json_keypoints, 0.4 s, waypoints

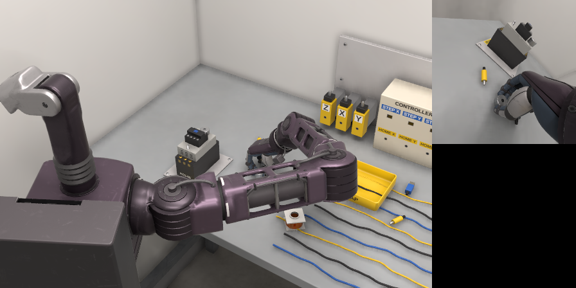R 458 -302 12, 0 0 -100, 49 87 0, 17, tips 12 24 104, 20 54 105, 6 54 105, -9 36 47, -19 35 43. Base. Camera -685 -349 1042, 77 11 -63, 10 -99 -4
{"arm": {"points": [457.8, -302.5, 132.2, 448.7, -318.3, 12.1, 466.9, -285.9, 12.2], "thumb": [12.4, 23.9, 104.3], "index": [20.2, 53.7, 105.3], "middle": [5.6, 53.7, 105.3], "ring": [-9.0, 36.1, 46.7], "little": [-18.5, 35.4, 42.6]}, "base": [0.0, 0.0, 0.000]}

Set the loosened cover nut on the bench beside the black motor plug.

{"arm": {"points": [457.8, -302.1, 148.5, 445.0, -324.0, 28.5, 470.4, -279.1, 28.6], "thumb": [12.3, 13.5, 104.4], "index": [20.4, 64.2, 105.1], "middle": [5.6, 64.3, 105.4], "ring": [-9.1, 35.7, 48.5], "little": [-17.9, 34.6, 43.2]}, "base": [-0.1, -0.1, 0.000]}
